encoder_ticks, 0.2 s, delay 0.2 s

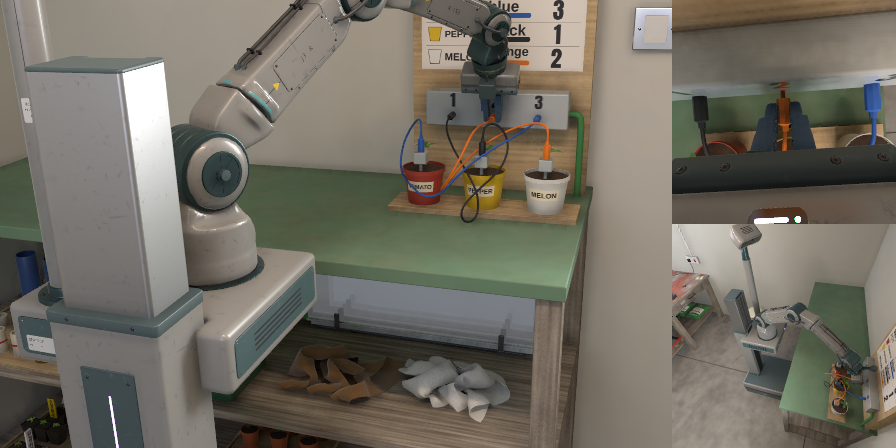R joints 28 48 -1 63 20 47 -40, 736 -302 183, 47 2 -88, 1 -100 -2, 13. Torso joints 537. Base. Camera -915 -595 540, 88 35 -33, 36 -93 -4
2366,2589,2041,2762,2275,2579,1598,13,537,0,0,2048

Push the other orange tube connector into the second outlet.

2358,2616,2037,2714,2272,2594,1612,0,537,0,0,2048
